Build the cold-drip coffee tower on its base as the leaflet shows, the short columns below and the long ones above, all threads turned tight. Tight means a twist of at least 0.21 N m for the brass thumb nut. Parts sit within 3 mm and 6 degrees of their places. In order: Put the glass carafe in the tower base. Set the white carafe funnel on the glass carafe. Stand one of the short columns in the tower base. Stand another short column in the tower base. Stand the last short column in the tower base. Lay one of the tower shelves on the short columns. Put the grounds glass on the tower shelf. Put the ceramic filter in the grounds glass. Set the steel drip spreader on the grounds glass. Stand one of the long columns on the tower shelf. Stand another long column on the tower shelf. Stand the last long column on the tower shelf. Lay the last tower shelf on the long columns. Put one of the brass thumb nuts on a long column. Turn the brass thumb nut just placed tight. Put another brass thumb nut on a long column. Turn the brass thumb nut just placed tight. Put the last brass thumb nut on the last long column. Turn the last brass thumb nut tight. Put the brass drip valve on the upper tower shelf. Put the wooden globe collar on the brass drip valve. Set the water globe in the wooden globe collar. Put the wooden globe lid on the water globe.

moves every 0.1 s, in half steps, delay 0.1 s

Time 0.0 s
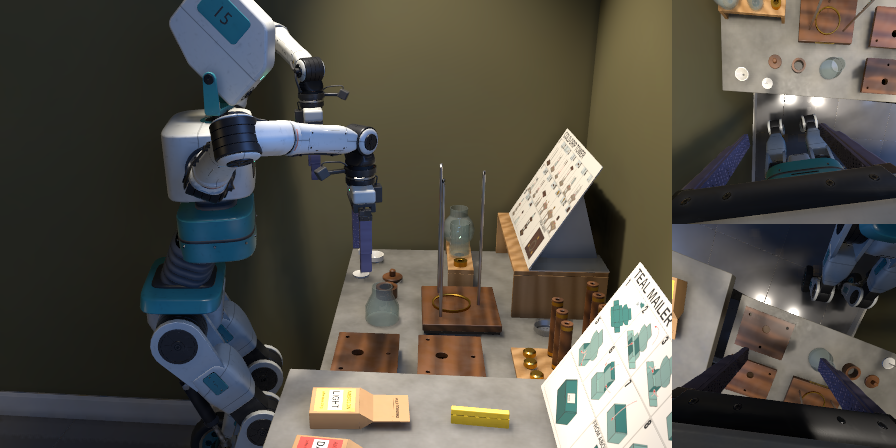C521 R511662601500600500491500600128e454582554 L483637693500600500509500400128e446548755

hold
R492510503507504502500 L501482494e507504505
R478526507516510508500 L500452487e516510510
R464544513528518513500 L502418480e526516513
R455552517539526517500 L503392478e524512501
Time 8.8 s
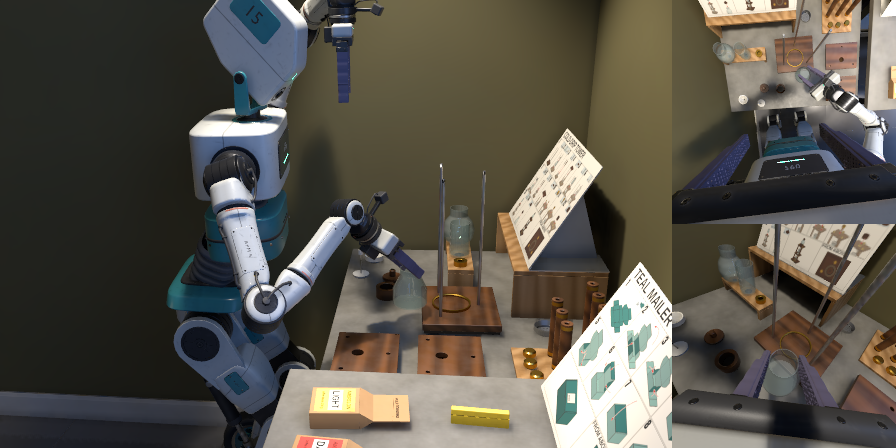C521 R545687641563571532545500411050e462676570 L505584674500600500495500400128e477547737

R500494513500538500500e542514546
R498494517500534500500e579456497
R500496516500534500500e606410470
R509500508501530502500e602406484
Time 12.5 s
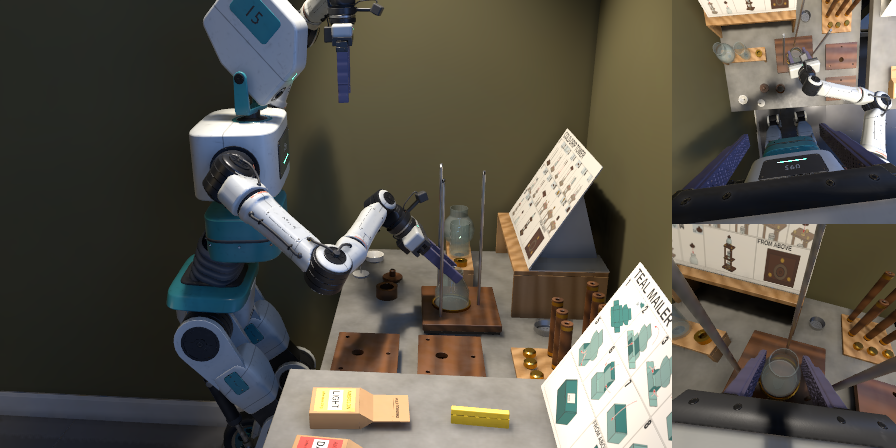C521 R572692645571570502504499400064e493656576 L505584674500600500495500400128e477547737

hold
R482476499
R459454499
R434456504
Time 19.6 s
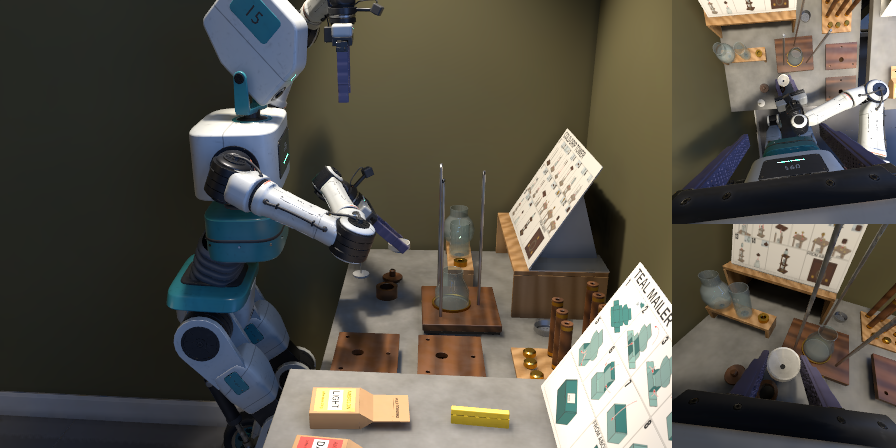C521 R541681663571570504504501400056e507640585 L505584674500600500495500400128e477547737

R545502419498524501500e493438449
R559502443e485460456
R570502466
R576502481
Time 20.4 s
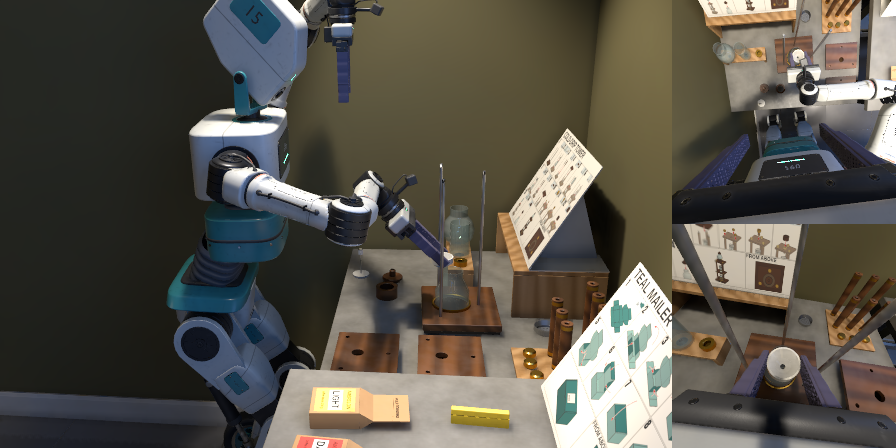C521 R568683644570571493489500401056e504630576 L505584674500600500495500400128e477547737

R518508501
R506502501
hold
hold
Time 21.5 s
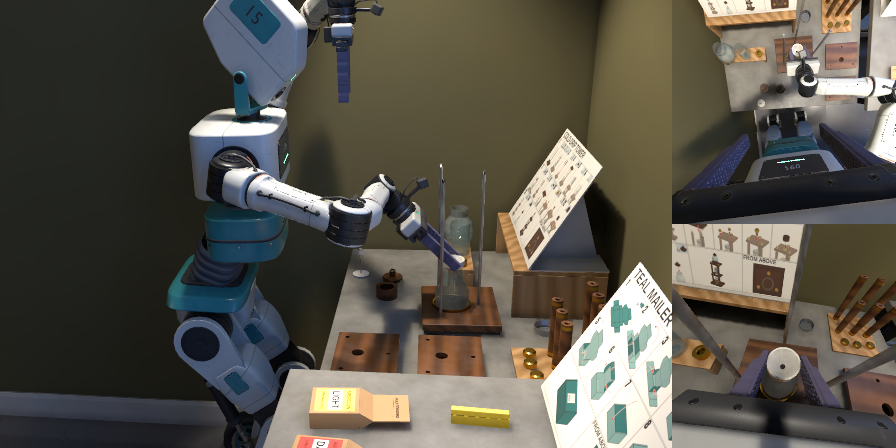C521 R572685644570571493490500401056e505632577 L505584674500600500495500400128e477547737

R500510500
R500510500
R500510500
R498510501e502496503
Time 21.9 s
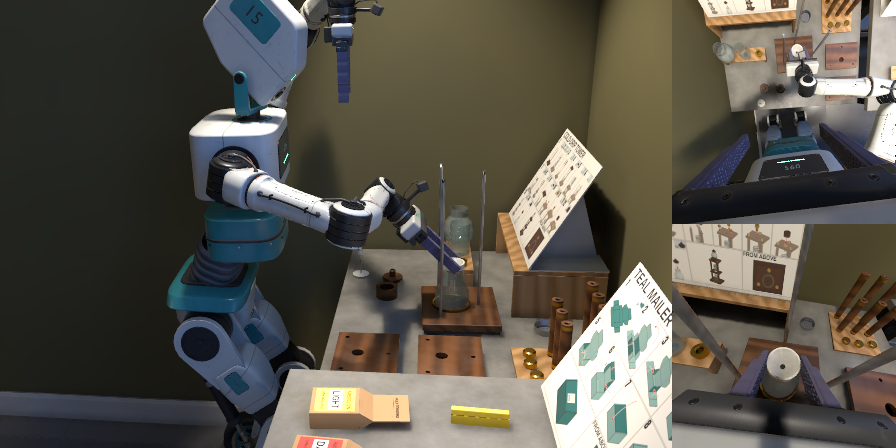C521 R572687645570571493490500400056e504633577 L505584674500600500495500400128e477547737

R500510500e501498502
R500508500
R500506500
hold
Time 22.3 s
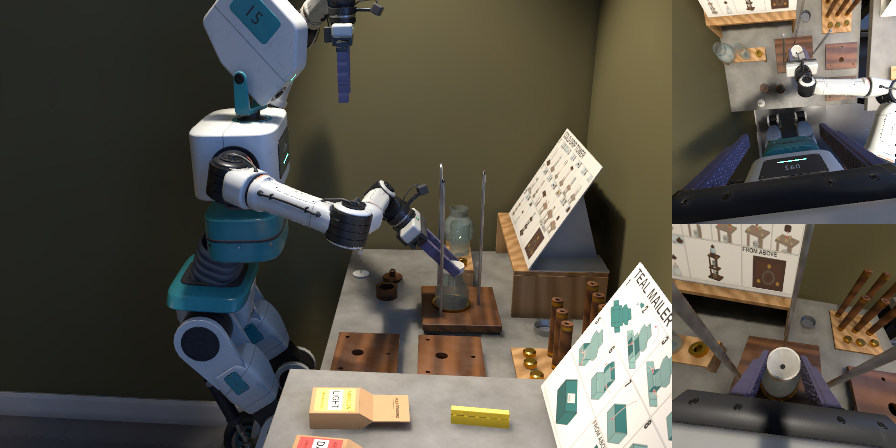C521 R572688645571571493490500401056e505633577 L505584674500600500495500400128e477547737

hold
R500502500500500500512
hold
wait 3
R500500500
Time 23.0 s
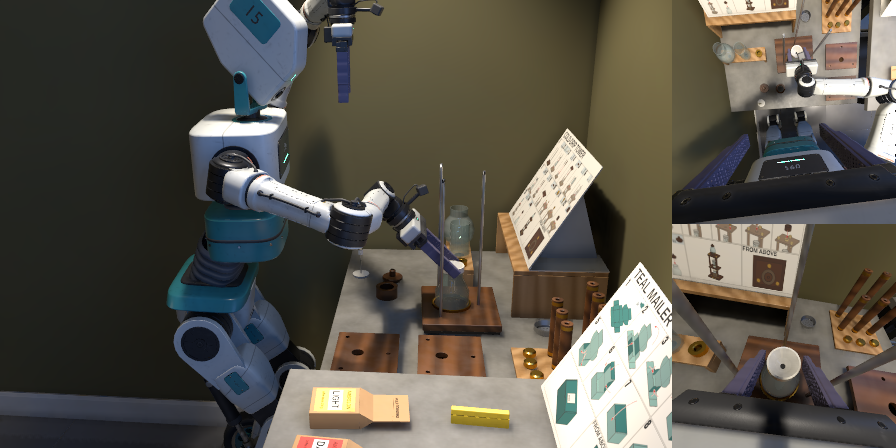C521 R572689645570571493490500401068e505633577 L505584674500600500495500400128e477547737

hold
hold
R486480501
R468462502
R450458504
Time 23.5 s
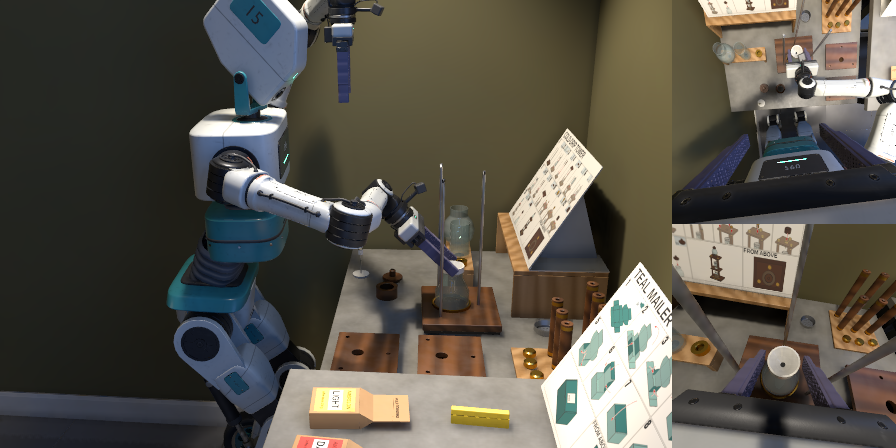C521 R568685645571571493490500400068e504631576 L505584674500600500495500400128e477547737

R435468505
R428478506
R429486507e504496505
R442494507e506496511
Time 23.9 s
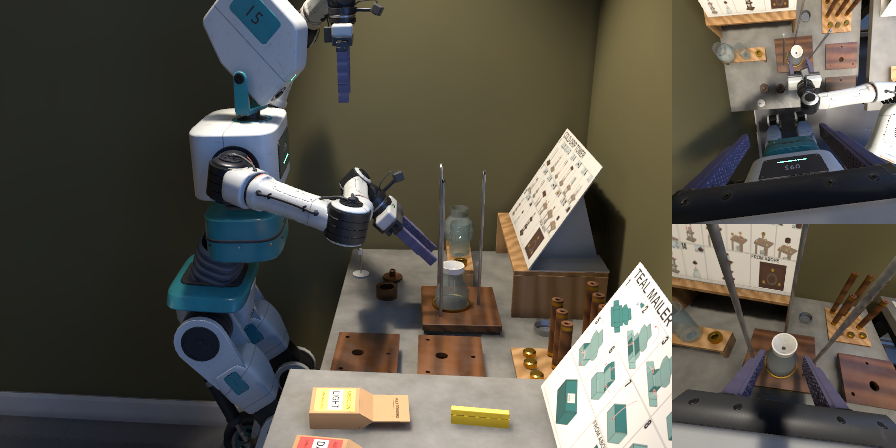C521 R554679646571570493490500400068e504630576 L505584674500600500495500400128e477547737

R461496505
R480498500
R493500501
hold
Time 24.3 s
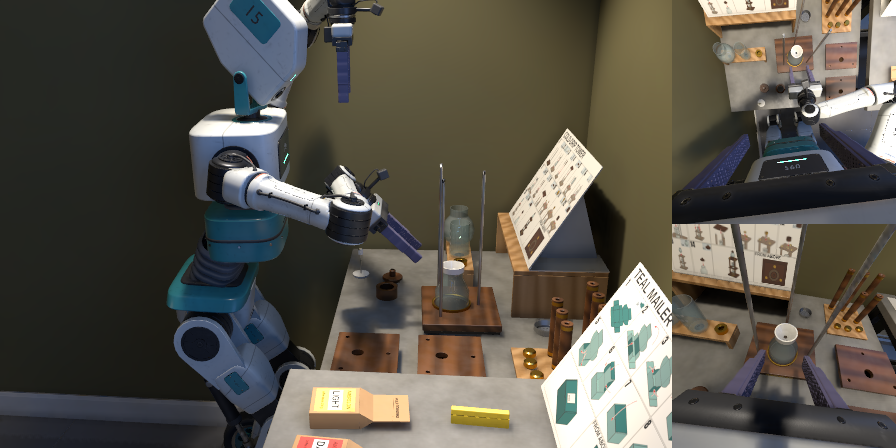C521 R548679647571570493490500400068e505630576 L505584674500600500495500400128e477547737

hold
hold
R500492500e501492502 L500490500e500490500
R500476500e501476502 L500474500e500474500
R500460500e501460502 L500460500e499462498
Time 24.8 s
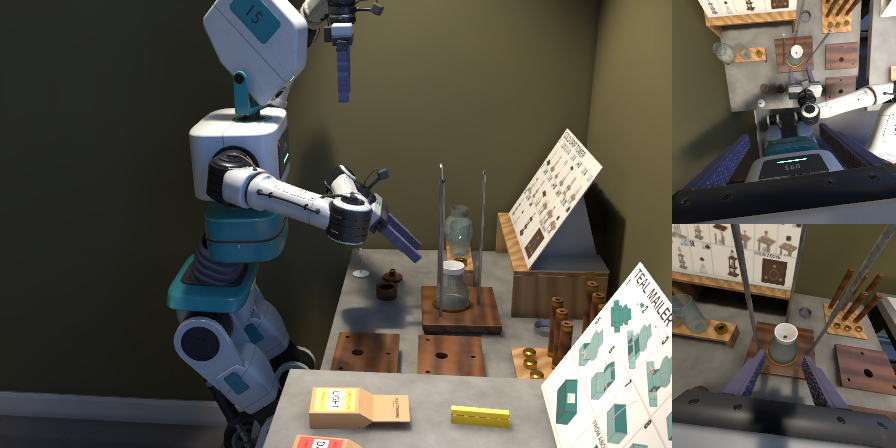C521 R548677647571571493490500401068e505628577 L505582674500600500495500400128e477545737

R500450500e501454502 L500450500e499458496
R500448500e501454502 L500448500e501458494
R500454500e501458502 L500456500e502458499
R500458500e501458502 L500460500e501458502
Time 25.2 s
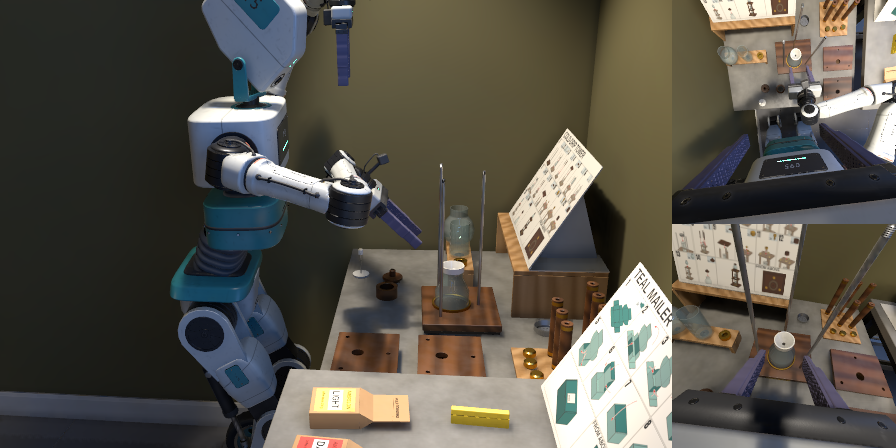C521 R548667647570571493490500401068e505618577 L505572674500600500495500400128e477536736

R500466500e501460502 L500466500e501458504
R500480500e498472501 L500480500e501466507
R500494500 L500494500
hold
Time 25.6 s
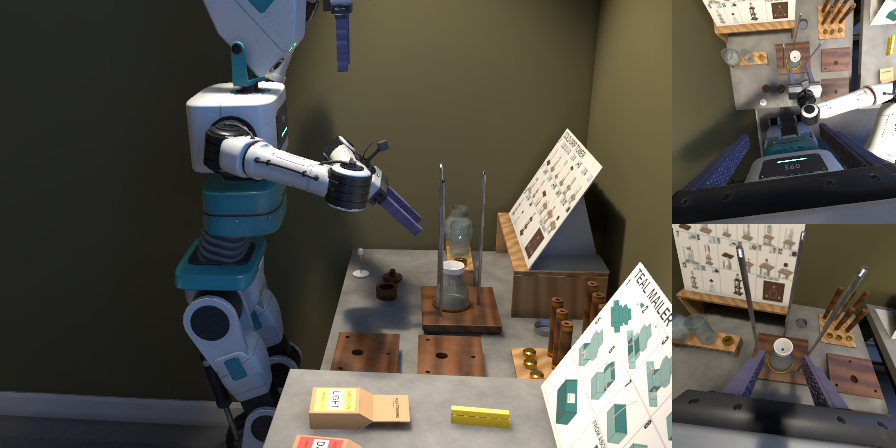C521 R548660647571571493490500401068e505612577 L505566674500600500495500400128e477529737

hold
hold
hold
R501502479
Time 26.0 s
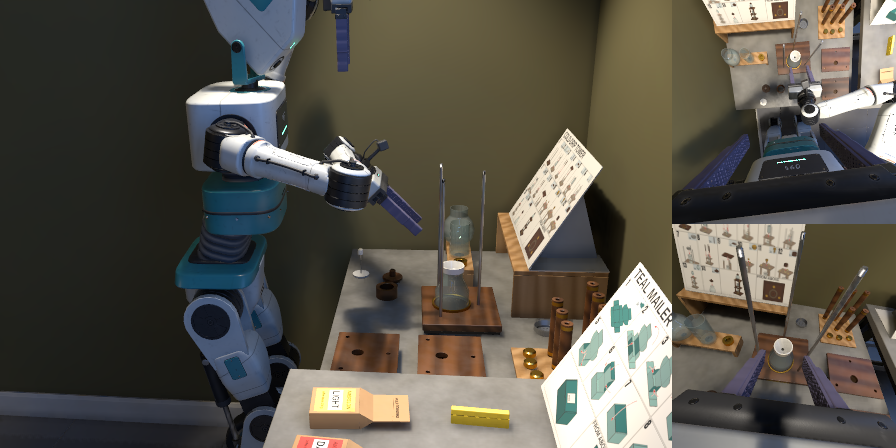C521 R548661647571571493490500400068e505612577 L505566674500600500495500400128e477529737

R503508452
R502514422499498498500
R502516399499494498500
R505516387500492497500
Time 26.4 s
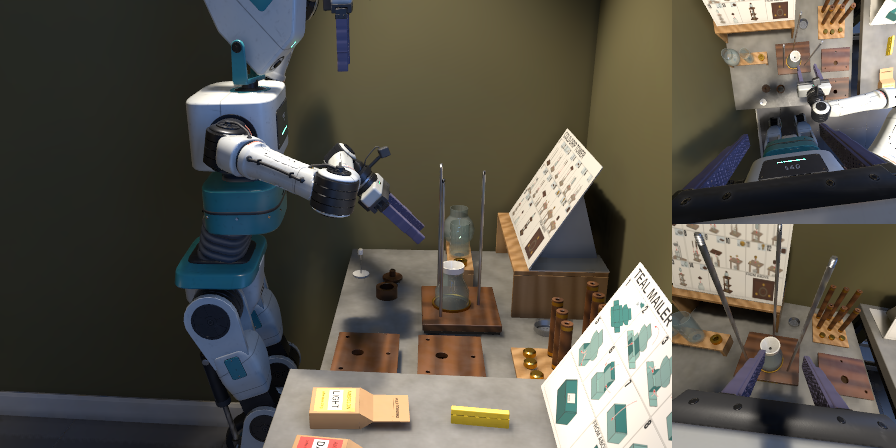C521 R549663631571570494492499400068e492611561 L505566674500600500495500400128e477529737

R507518383500492497500e375480403
R510520383500492497500e371476421
R519520386500492497478e379478440
R537524392500492497500e406482462
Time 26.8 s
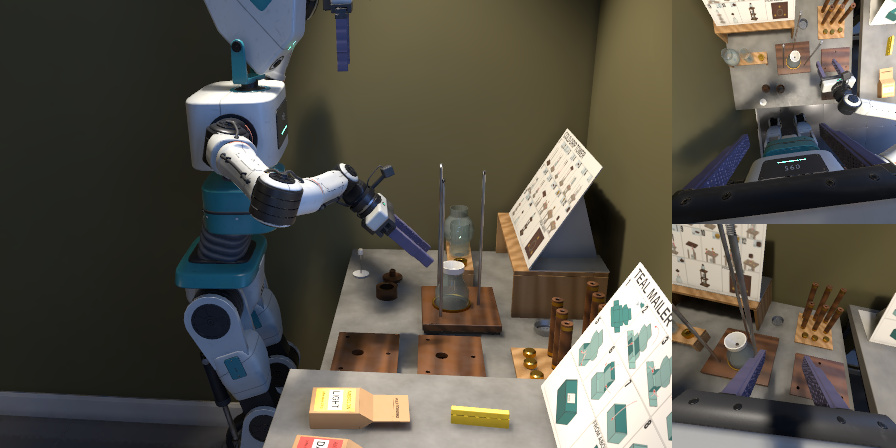C521 R551668606573569499498500400068e465607543 L505566674500600500495500400128e477529737

R559524403500492497500e444488481
R582524423500492497500e489496496
R599524445499492496500e530504509
R612522471499492496500e559510520
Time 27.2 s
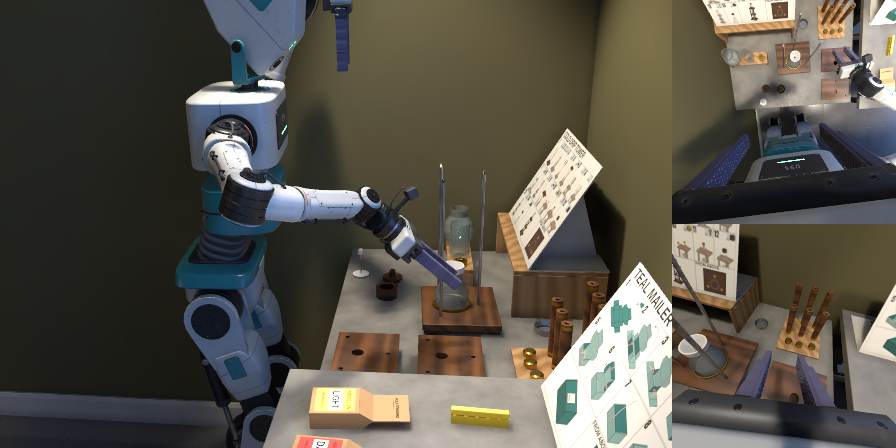C521 R568673588574567503504500400046e461606542 L505566674500600500495500400128e477529737

R620520487500492497500e578510531
R621518499500492497500e585510540
R621518504499492496500e587510549
R610516507500494497500e583506554
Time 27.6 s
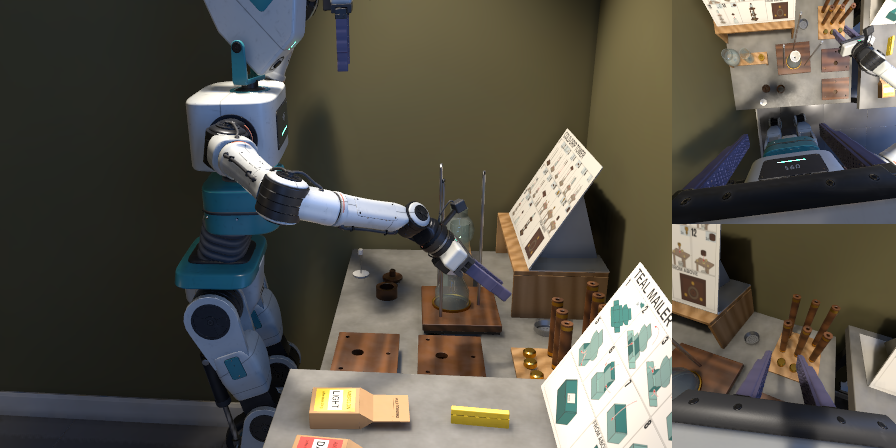C521 R594678586575565508511499401046e479608550 L505566674500600500495500400128e477529737

R596514506500496497500e573504554
R575510505e562502550
R553508506e541502539
R529502505
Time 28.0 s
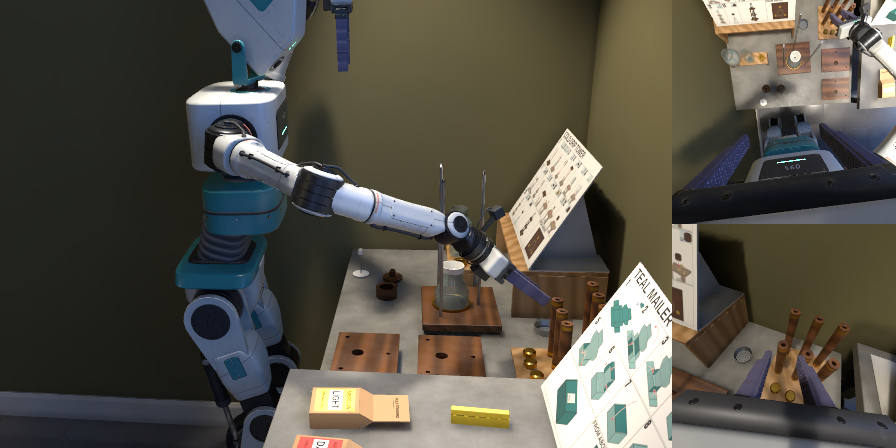C521 R610680586576564510513500401046e492608560 L505566674500600500495500400128e477529737

R508502504500500500500
hold
hold
hold
